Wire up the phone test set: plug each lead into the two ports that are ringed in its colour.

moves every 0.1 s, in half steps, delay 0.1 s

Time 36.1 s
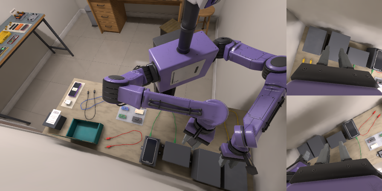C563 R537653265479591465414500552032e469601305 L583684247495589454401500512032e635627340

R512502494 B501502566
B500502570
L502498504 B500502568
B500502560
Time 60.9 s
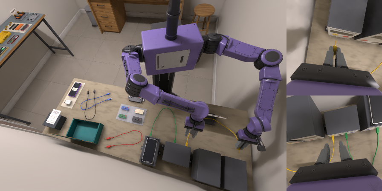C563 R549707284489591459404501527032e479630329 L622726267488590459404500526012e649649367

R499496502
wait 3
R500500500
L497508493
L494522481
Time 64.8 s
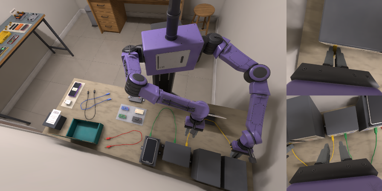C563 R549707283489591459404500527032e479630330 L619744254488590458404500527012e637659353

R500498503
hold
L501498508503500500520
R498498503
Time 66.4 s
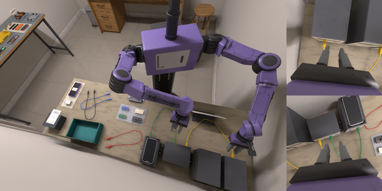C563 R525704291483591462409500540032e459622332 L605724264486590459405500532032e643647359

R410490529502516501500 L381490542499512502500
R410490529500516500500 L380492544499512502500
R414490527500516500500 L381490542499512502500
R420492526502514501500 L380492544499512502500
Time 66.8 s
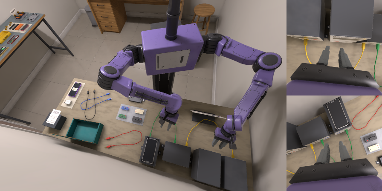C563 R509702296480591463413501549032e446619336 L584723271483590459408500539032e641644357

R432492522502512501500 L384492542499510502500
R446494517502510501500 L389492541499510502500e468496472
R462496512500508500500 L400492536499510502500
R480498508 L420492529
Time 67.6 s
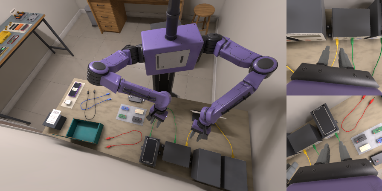C563 R498701300478591465416500555032e436618341 L558721281479589460411500546032e632642350

hold
hold
B500500498
B502500492
B505500480
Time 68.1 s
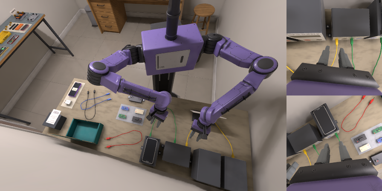C563 R498701300477591465417500555032e436618341 L557721281479589460412500547032e632642349

R498500499 L497500498 B509500468
R495502496 B512500456
B515499447
L496500499 B517499438
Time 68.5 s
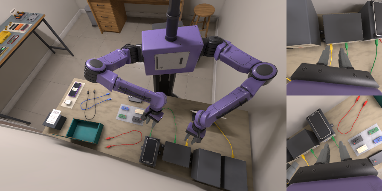C563 R486701299474591468422500563032e427618348 L544721274475589462417500555032e623642333

R497500500 B519499431
B520499425
R499500502500502500500 L497500500 B521498420
B522498418
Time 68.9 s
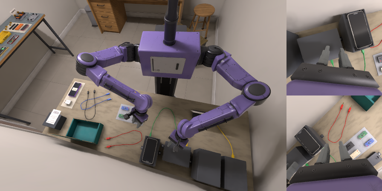C563 R462701302468591474437500577032e414618362 L513721266468589468430500571032e602642306

B523498418
R499500502 B523498420
B521498423
B520499428
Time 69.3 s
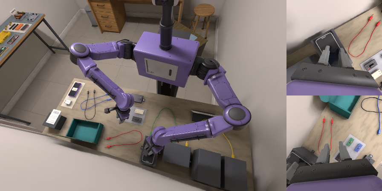C563 R438701310463591481455500589032e405618376 L481721264462589476446500584032e580642287

B518499434
B516499440
L503498500 B513499449
B511499460
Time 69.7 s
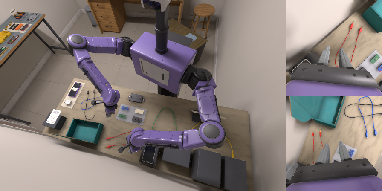C563 R417701323460591490475500597032e398618396 L448721269458589485465500594032e548642269

R503498500 B508499472
B505500484
R504498498502498501500 L506500499
R504498498
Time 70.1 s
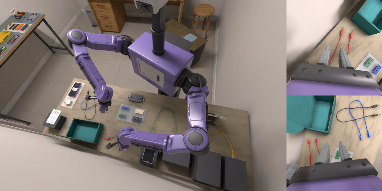C563 R410701328460591492482500598032e397618401 L438721272457589488472500596032e540642266

hold
hold
hold
R489512502 L480498500500506500500
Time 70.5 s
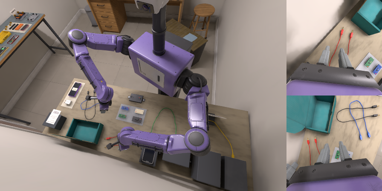C563 R411701328459591493481499598032e397618400 L439721272456589488472500596032e540642266

R479524502 L460498504500510500500
R467534494 L434502506500516500500
R460536481499502502500 L414510510500520497500
R463528466 L407528512501518496500
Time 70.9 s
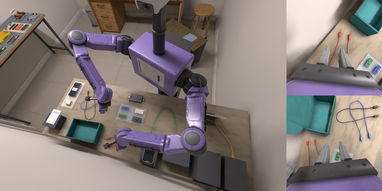C563 R407705327459591493481499598032e396621400 L431721272456589490478500598032e532644268

R471516455 L410546512501516496500
R483506456 L436566510501510496500
R491500464 L463576508
R496500478 L485570504
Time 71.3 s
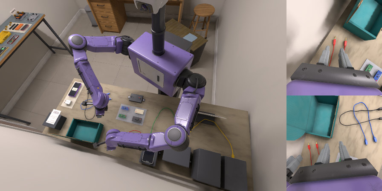C563 R402708320459591493482499598032e397623394 L417729274458591495487500599032e518651273

L496556502
L500532500
hold
L500504500
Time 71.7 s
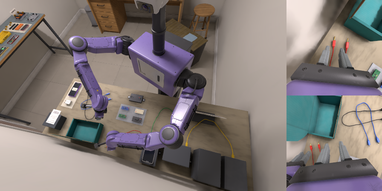C563 R402708318458591493482500598032e397623393 L416738275458591495487500599032e516655274

hold
hold
L494514498500498500488
L488532496500494500500
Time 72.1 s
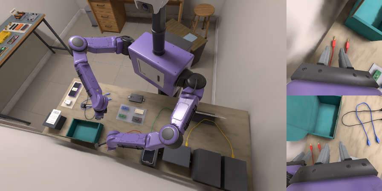C563 R402708318458591493482500598032e397623393 L416738274458591495487500599032e516656274

L482548497500492500500
L480552498500492500500
L478548496
L478544496
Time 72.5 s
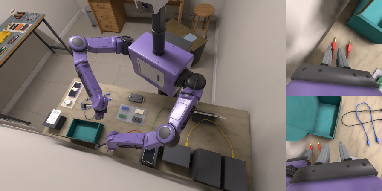C563 R402708318458591493482500598032e397623393 L413746274459591493483500599020e511662277

L485534497
L490526497
hold
hold
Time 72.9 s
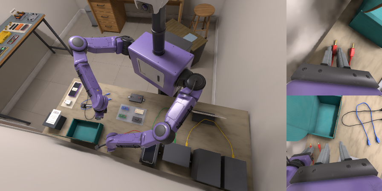C563 R402708318458591493482500598032e397623393 L410752273459591493482500598020e509666280

hold
hold
L500502500500500500480
hold
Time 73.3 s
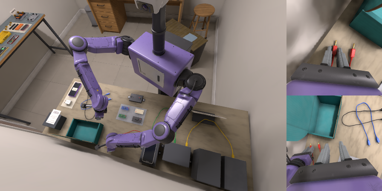C563 R402708318458591493482500598032e397623393 L410752273459591493482500598012e509666280

hold
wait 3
R504512488 L502480501
R510528473 L507454500
R517546453 L530430492500498500500
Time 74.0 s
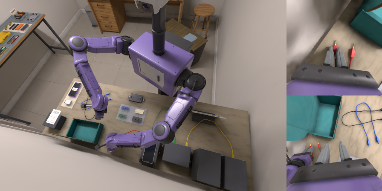C563 R402708318458591493482500598032e397623393 L410752273459591493482500598012e509665280

R523558440 L562422486
R526568433 L594434479500498500500
R528572427 L617448478500498500500
R528574427 L627462478501496498500
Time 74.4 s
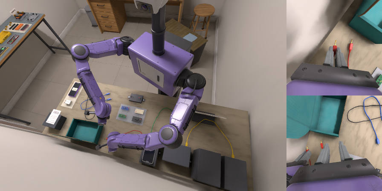C563 R405717309458591493482499598032e400630382 L418740272458590492481500598012e518655273

R528574427 L630466478
R525570432 L625468477501496498500
R523564438497500500500 L618470479
R519552450 L599474483
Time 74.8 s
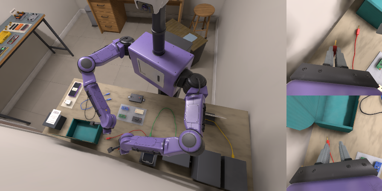C563 R409730296458591493482499598032e407640369 L440733267458590491479500598012e539648266

R515538462 L574480489
R508522479 L542490493
L518496498
hold
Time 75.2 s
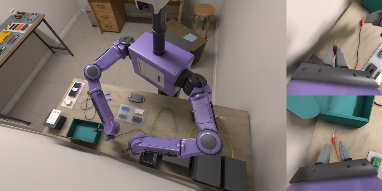C563 R412737289458590493482500598032e412647363 L454729265458590491479500598012e553645265

hold
L500500500500498500500
hold
hold
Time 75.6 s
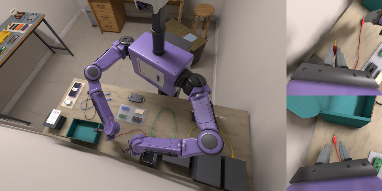C563 R412738289458591492482500598032e412648363 L455729265459591491478500598012e554645265

L500500500
R498502499
R496516499
R493532500
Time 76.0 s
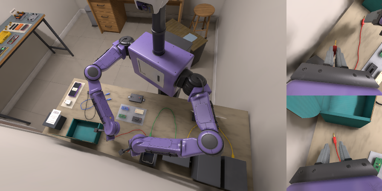C563 R412738289458590492482500598032e412648363 L455729265459591491478500598012e554645265

R487548501501500498500
R483554500
R480552498
R480544498
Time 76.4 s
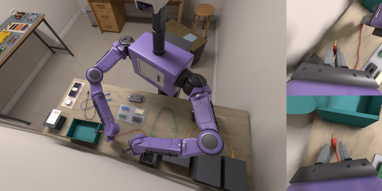C563 R409747289459591493482500598032e413654362 L455729265459591491478500598012e554645265

R486534499
R491524499
R496514499
hold
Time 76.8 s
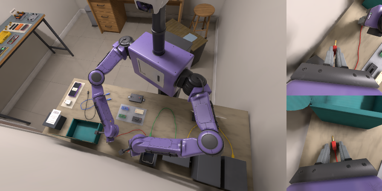C563 R407752288459591493482500598032e414658362 L455729265459591491478500598012e554645265

hold
R500502500500500500468
hold
hold
hold
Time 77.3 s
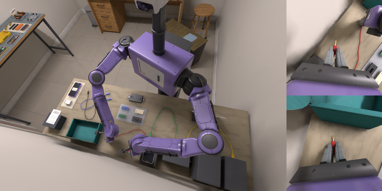C563 R407752288459591493482500598012e414658362 L455729265459591491478500598012e554645265

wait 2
R500480500 L500484500
R500456500 L500468500
R500418500 L500450500
R500394500 L500440500500502500500
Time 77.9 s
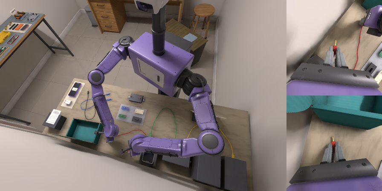C563 R407748288459591493482500598012e412654363 L455726265459591491478500597012e555643265

R500378503 L500434500
R499372502 L500430500
R500370503 L500428500
R498370506 L500426500
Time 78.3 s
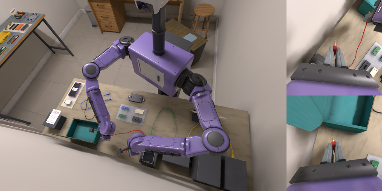C563 R407727288459591492482500598012e409640366 L455715265459591491478500598012e558639266

R496374519 L500426500
R491378533 L500426500
R487386552 L500428500
R484394567500502500500 L499428502
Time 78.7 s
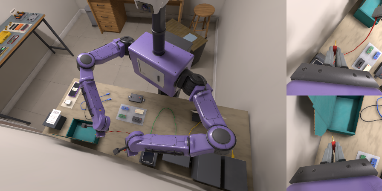C563 R406706292459591492482500598012e407627374 L455702265459591491479500598012e560634267

R480402582 L498428503
R480406589501504498500 L494430508500502500500
R478410592 L484440518499504502500
R478412592503504500500e489446598 L473456530499504502500
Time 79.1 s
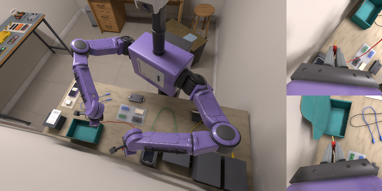C563 R403689305459591492483501599012e402617390 L454690265458591491479500598012e560630269

R478412592502504501500 L468478538499506502500
R478412592502504501500 L465496539500506503500
R479414591 L471506533
R481420585501504498500 L480510525500504503500
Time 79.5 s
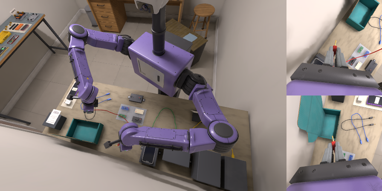C563 R400673321459591493485501599012e401609407 L449686271457590492482500598012e555628269

R485436568 L489508515
R488452551
R492472529 L499502502
hold
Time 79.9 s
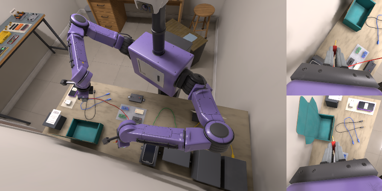C563 R397663332459591493486501599012e402607418 L447688274456590493484500599012e554628269

hold
hold
hold
hold
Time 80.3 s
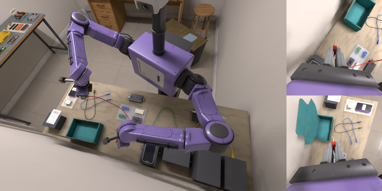C563 R397662333459591494486500599012e402607418 L447688274456590493484500599012e554628269

B500500501
B500500506
B500500515
B500500525
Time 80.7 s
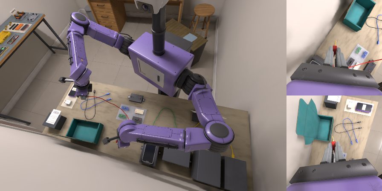C563 R397662332459591493485501599012e401607416 L448688273456590492483500598012e556628269

R504500498 L504500498 B500500534
B500500542
R504498498 B500500550
B500500557
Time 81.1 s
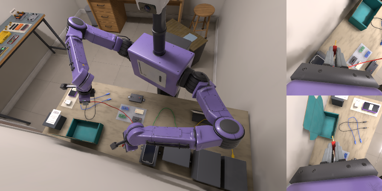C563 R403662322460591490477501597012e400607407 L458688268457590489474500597012e565628273

R501498498 B500500564
L503498500 B500500570
B500500575
R503500500 L503500500500498500500 B500500578
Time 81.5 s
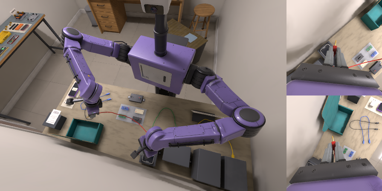C563 R420662300463591482457500590012e399607379 L485688258460590480455500589012e592628287

L503500500 B500500582
B500500585
B500500586
B500500586
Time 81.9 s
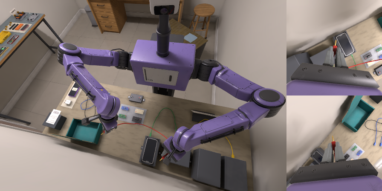C563 R444662279468591474437500578012e406607351 L518688254466590471434500576012e614628308

B500500586
B500500585
B500500583
B499500579
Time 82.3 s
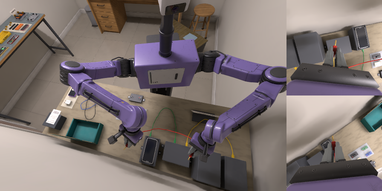C563 R470662266474591468422500563012e415607331 L547688258473590465420500560012e628628328

B499500574
B500500568
B500500563
L498500499 B500500556
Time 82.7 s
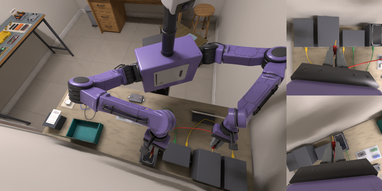C563 R501662259483591462409500542012e434607307 L578688269483590459408500539012e641628359

B500500549
B500500541
R497500500 L497500500 B500500532
L496500499 B500500523
